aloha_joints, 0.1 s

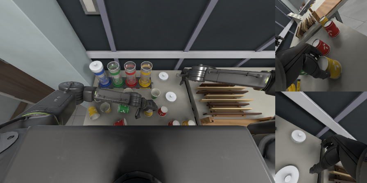R joints 89 67 -120 119 31 -60 94, 479 -303 123, 0 0 -100, 95 -30 0, 74, tips 13 -4 105, 17 83 105, 3 83 105, -11 84 102, -23 83 88. L joints 52 22 -102 110 36 -44 17, 288 -84 24, 0 0 -100, -10 99 0, 48, tips 12 -7 105, 18 -67 106, 3 -67 105, -10 -62 102, -23 -59 92. Torso joints 809. Base. Head 0 63. Camera 117 -2 647, 45 0 -89, 0 -100 0
[0.902, 0.384, -1.784, 1.926, 0.627, -0.773, 0.303, 0.59, 0.012, -0.007, 0.105, 0.018, -0.067, 0.106, 0.003, -0.067, 0.105, -0.010, -0.062, 0.102, -0.023, -0.059, 0.092, 1.551, 1.163, -2.095, 2.071, 0.545, -1.039, 1.649, 0.92, 0.013, -0.004, 0.105, 0.017, 0.083, 0.105, 0.003, 0.083, 0.105, -0.011, 0.084, 0.102, -0.023, 0.083, 0.088, 0.809, 0.000, 0.000, 0.000, -0.001, 1.100]

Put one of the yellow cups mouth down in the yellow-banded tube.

[0.902, 0.384, -1.784, 1.926, 0.627, -0.774, 0.303, 0.56, 0.012, -0.007, 0.105, 0.018, -0.062, 0.106, 0.003, -0.068, 0.105, -0.010, -0.057, 0.102, -0.023, -0.054, 0.092, 1.551, 1.163, -2.095, 2.071, 0.545, -1.039, 1.649, 0.93, 0.013, -0.005, 0.105, 0.017, 0.083, 0.105, 0.003, 0.083, 0.105, -0.011, 0.084, 0.102, -0.023, 0.083, 0.089, 0.809, 0.000, 0.000, 0.000, -0.001, 1.098]
